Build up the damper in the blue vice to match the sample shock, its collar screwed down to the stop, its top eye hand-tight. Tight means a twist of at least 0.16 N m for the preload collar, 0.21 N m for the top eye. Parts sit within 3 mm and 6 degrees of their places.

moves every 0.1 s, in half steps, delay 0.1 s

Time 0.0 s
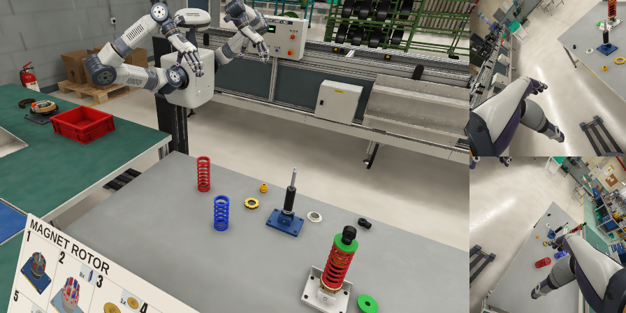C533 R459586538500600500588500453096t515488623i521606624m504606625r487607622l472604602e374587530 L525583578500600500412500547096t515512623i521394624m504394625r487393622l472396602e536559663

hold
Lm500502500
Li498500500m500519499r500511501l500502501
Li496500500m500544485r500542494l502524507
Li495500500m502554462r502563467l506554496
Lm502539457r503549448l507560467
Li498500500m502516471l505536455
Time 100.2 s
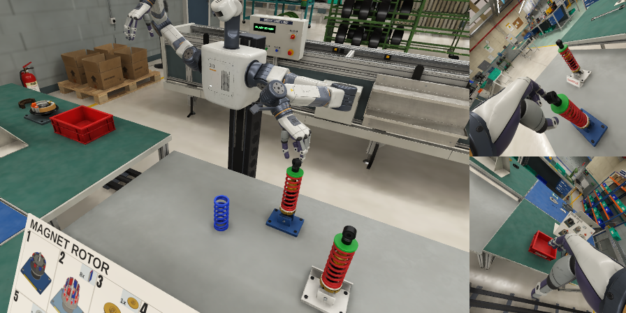C533 R396568606499600500440499420096t515488623i521606624m504606625r487607622l472604602e401569691 L556626442512598484440520577028t515484625i514425625m506457574r490460566l479461559e608597508

L463502489500498500500i501497500
L463500507500498500500
L474500524500498500500i502503500
L485498531500498500500i501506500
L503500534500496500500i501508500
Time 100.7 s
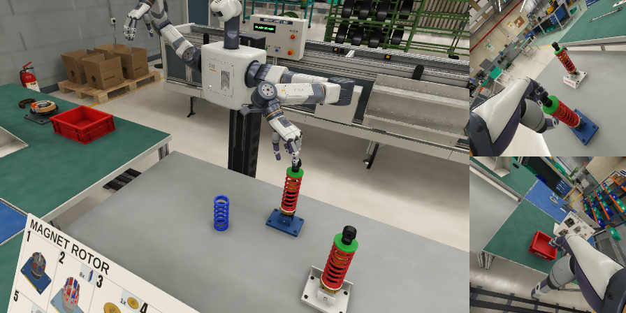C533 R396568605500600500440500420096t515488623i521606624m504606625r487607622l472604602e401569691 L548626442513598484438520576033t515484625i515415626m506457575r490460566l479461559e603589503

L519500532i500509500
L532500521500496500500i499507499
L540502505502496500500i498503499
L537502485502494500500i498499500
L529504470i498496501
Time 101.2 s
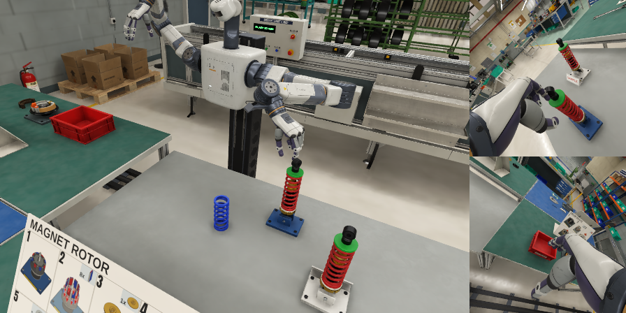C533 R395568606500600500440499420096t515488623i521606624m504606625r487607622l472604602e401569691 L552626447513598484437521575026t515484625i516429624m506457575r490460566l479461559e606594506

L511504461500494500500i498492501
L493504459i499490501
L475504466500498500500i500491501e476472476
L464502481500498500500i501496500
L462500503500498500500
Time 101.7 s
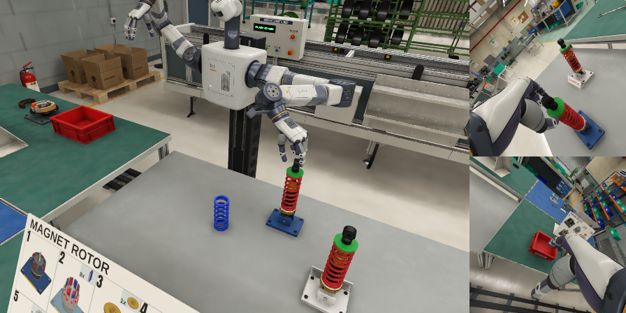C533 R396568605499600500440499420096t515488623i521606624m504606625r487607622l472604602e401569691 L553627439514598485434520572031t515484625i513418626m506457575r490460566l479461559e604591504

L468498519500498500500i502503500
L483498531500498500500i501506500
L495500534500496500500i501508500
L492498523504496504500i500509500
L485496507509498507500i499509499e492484495
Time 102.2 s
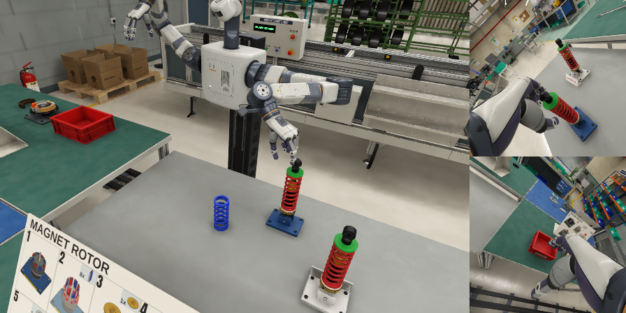C533 R396568605500600500440500420096t515488623i521606624m504606625r487607622l472604602e401569691 L547627443514598485433520571032t515484625i517417626m506457575r490460566l479461559e600587501

L490494479511500509500i499511499e487478493
L504494452511500511500i499502500
L529496446511498511500i499498500
L552498460511498511500t500496500i499501500
L562500485509500511500t500493499i500507499m500500499
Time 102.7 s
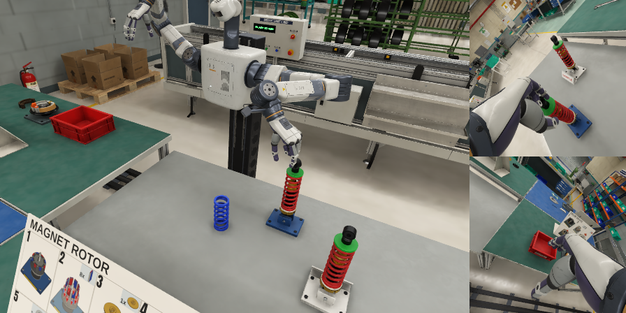C533 R395568605500600500440500420096t515488623i521606624m504606625r487607622l472604602e401569691 L548626437506600495430508571028t515484625i515424625m506457575r490460566l479461559e599585500

L554502505507500511500t500495500i500504500m500499500
L533502509505500506500t500496500i500504500
Lt500497500i500503500
L500502500t500496500i500504500
Lt500496500i500504500
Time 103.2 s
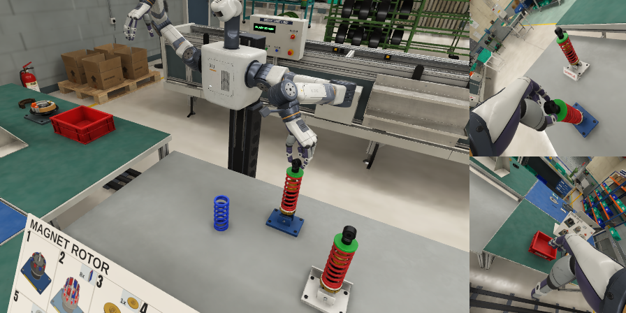C533 R396568605500600500440499420096t515488623i521606624m504606625r487607622l472604602e401569691 L557626437500600500430500572018t515477624i515431625m506456574r490460566l479461559e605592505

Lt500501500
Lt501495499i501504499
Lt502484496i502515496m500500497r500499498l500500498
Lt502474492i503524492r500500497
Lt503473491i503525491m500500497r500500497l501500497
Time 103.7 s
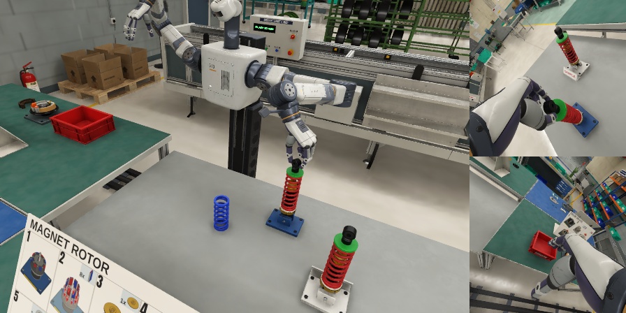C533 R396568605500600500440500420096t515488623i521606624m504606625r487607622l472604602e401569691 L557626437500600500430500572014t515474624i516434625m506456573r490459565l479460558e605592505

Lt504472490i504525490m500500497r500500497
Lm500500497r500500497l501499498
Lm500500497r500500497l500500498
L500496498500504500500m500500497r500500497l500500498
L500496498500526500500
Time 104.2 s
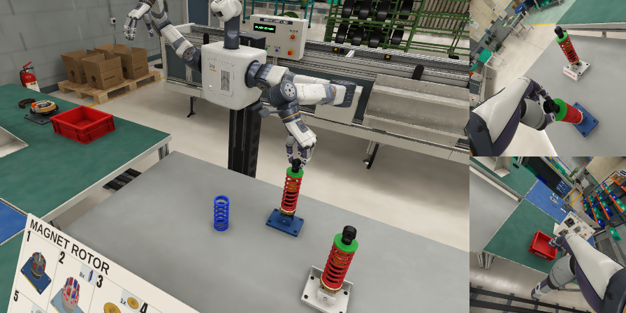C533 R396568605500600500440499420096t515488623i521606624m504606625r487607622l472604602e401569691 L557626438500600500430500572012t515472624i518435625m506456568r490460560l479460554e605592505

L500496498498550500500m500500497r500499497l500499498
L500496498498566500500
L500496498498570500500m500500497l500499498
L498496498500570500500
L498496498500570502500m500499499r500499499l500499499
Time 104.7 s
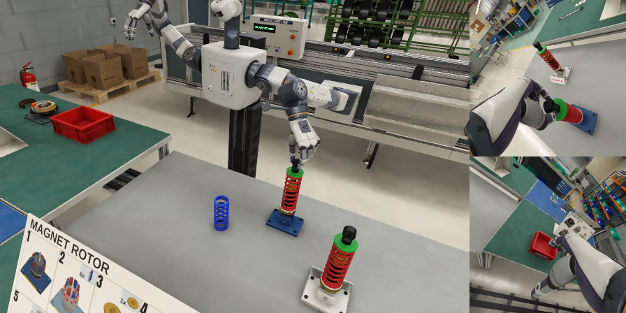C533 R396568605500600500440499420096t515488623i521606624m504606625r487607622l472604602e401569691 L557627437501600500462500593012t518472624i518435625m506456564r490459557l478459552e610601511

L498496498498568502500e514540527
L498496498498568502500
L498496498498570500500t498474491r499498499
L498496498500570502500
L496494500500570502500
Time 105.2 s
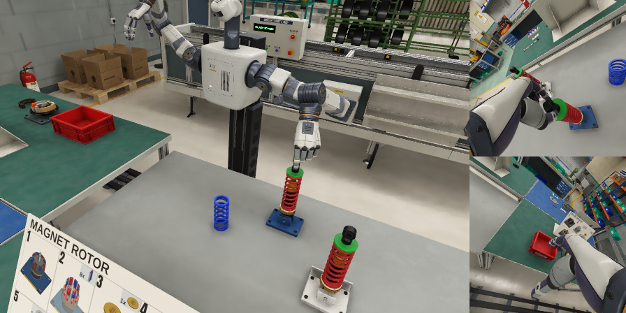C533 R396568605500600500440499420096t515488623i521606624m504606625r487607622l472604602e401569691 L557627437501600500525500597011t520471624i518436624m506455563r490457556l478458551e613611517

L496494500500570502500
L496494500498570500500
L498494500498566500500
L496494502500544502500t493475491
hold
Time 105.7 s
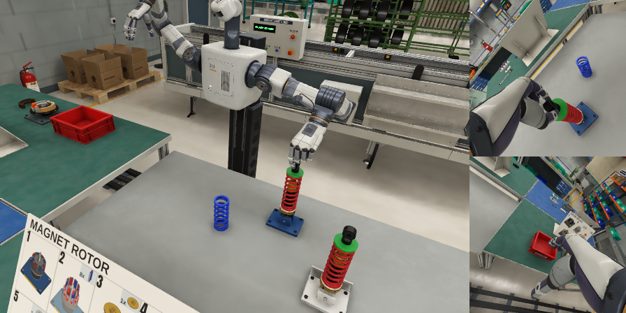C533 R396568605499600500440500420096t515488623i521606624m504606625r487607622l472604602e401569691 L557627437501600500572500570010t523471624i517436624m506455563r490457556l478458551e613613516

L498494502500506500500
hold
Lt490476491i502524491
L496494502500516500500
L498494502500544500500
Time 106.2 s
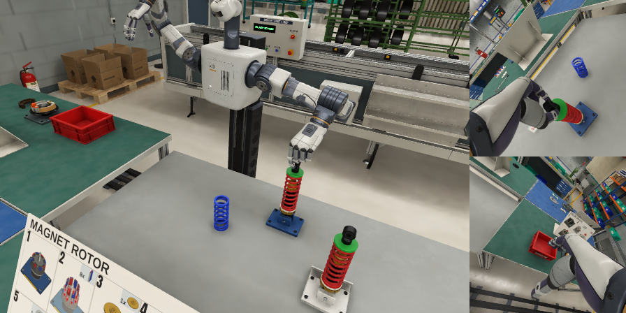C533 R396568605500600500440500420096t515488623i521606624m504606625r487607622l472604602e401569691 L557627437501600500575500567010t523471624i516436624m506455563r490457556l478458551e613612516

L498494500500550500500i505525490
L498494500500532502500t490476491
hold
hold
Lt490476490i497523490
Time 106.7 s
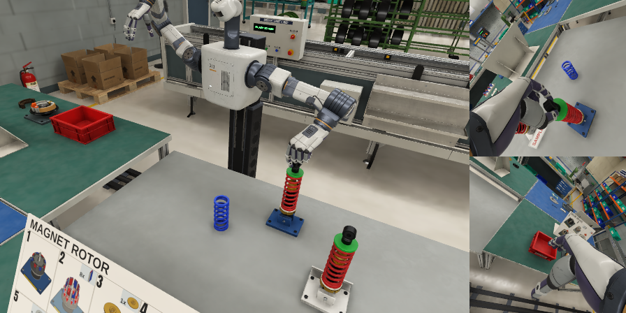C533 R396568605499600500440500420096t515488623i521606624m504606625r487607622l472604602e401569691 L557627437500600499588501547010t521471624i523436625m506455563r490457556l478458551e612609514

Lt493481494i497519493
L498494502500504500500t498494498i500506498
Lt503501500i505499500
Lt502503500i504497500
L500494502t500504500i502496501
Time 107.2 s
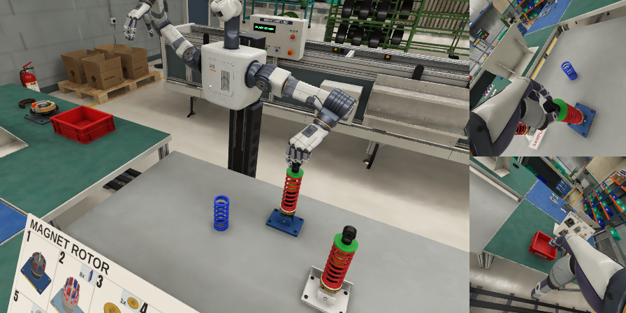C533 R396568605500600500440500420096t515488623i521606624m504606625r487607622l472604602e401569691 L557627437500600499589501545014t522474624i522434625m506455563r490457556l478458551e612609514

L500494502t496516500i499483501m500501505r500502504l500502504
L500492502502498498500t494518500i497480500m500500506l500501503
L500476500502492498500t495511500i494489499m500500506r500502506l501502505
L502454502500484500500t497502500i495499499m500500506l501500503
L507426515500472500500t499498500i496503500m500501505r500500504l500500503
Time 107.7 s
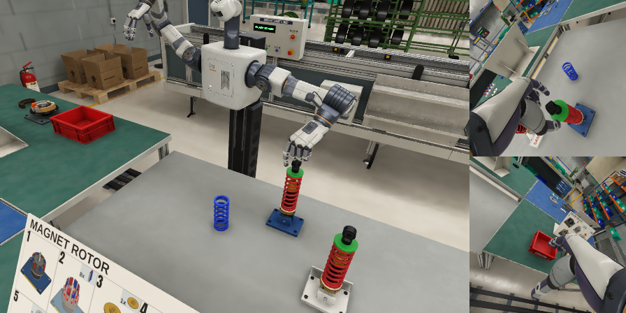C533 R396568605500600500440500420096t515488623i521606624m504606625r487607622l472604602e401569691 L557623437500600500588500548040t516491624i518415626m506455570r490459561l478460556e612607513

L516410529500464500500i498502500r500500502l500500502
L528414551500462500500r500500502e505508508
L534430567500464500500r500500502l501500501
L534454565502470500500l501500501
L528466551500476500500
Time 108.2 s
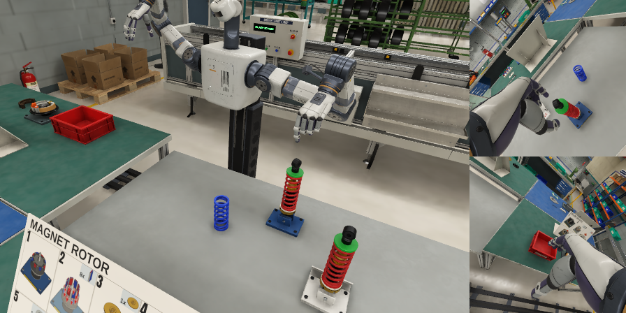C533 R396568605500600500440500420096t515488623i521606624m504606625r487607622l472604602e401569691 L562604448500600499570501571036t515489624i515418625m506456574r490459565l478460558e612609515

L516484527l500501501
hold
hold
hold
L500500500
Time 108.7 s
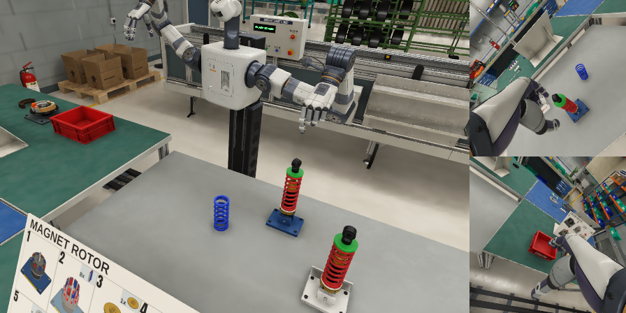C533 R396568605500600500440500420096t515488623i521606624m504606625r487607622l472604602e401569691 L565601453500600499565501576036t515489624i515418625m506456574r490459566l478461560e613612516

hold
hold
hold
hold
hold
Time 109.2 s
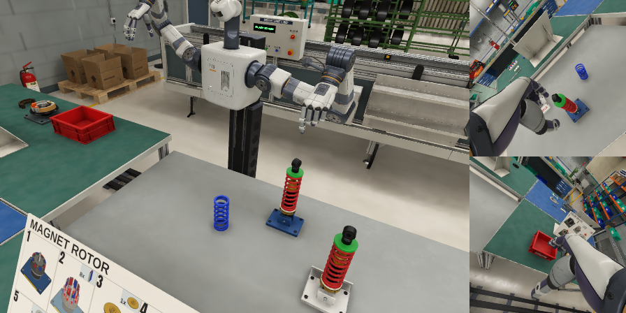C533 R396568605500600500440500420096t515488623i521606624m504606625r487607622l472604602e401569691 L565601453500600499565500576036t515489624i515418625m506456574r490459566l478461560e613612516

hold
hold
hold
hold
hold
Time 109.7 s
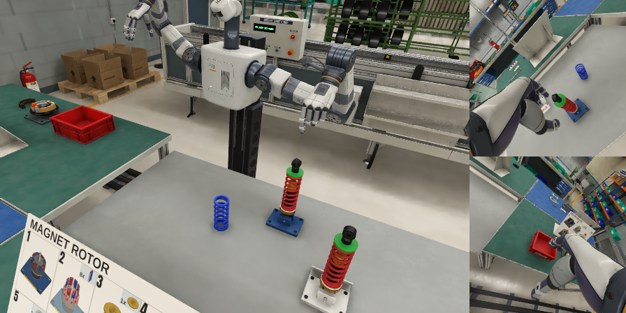C533 R396568605500600500440500420096t515488623i521606624m504606625r487607622l472604602e401569691 L565601453500600499565500576036t515489624i515418625m506456574r490459566l478461560e613612516

done
